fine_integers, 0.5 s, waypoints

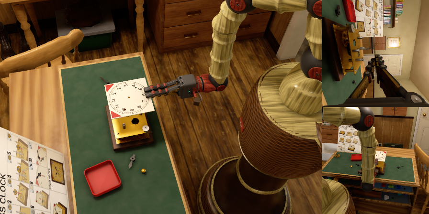R 568 -72 166, 97 24 1, -1 0 100, 2. Base. Camera 556 718 1220, -2 -57 -82, -100 1 3
56787,-7183,16560,10715,13798,13882,240,0,0,0

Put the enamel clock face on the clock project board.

54295,-24246,14738,10711,13701,13899,0,3,-7,2
